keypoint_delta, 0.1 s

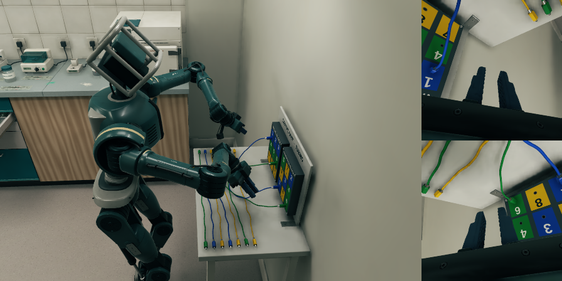R 183 896 948, 63 71 -33, 46 0 89, 21. L 160 828 1299, 57 70 43, -61 1 79, 21. Base. Camera 1016, 1 56 83, 100 -1 0

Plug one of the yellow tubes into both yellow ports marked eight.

R501492477479499480490499472 L499511508477500515487501524 B500500500
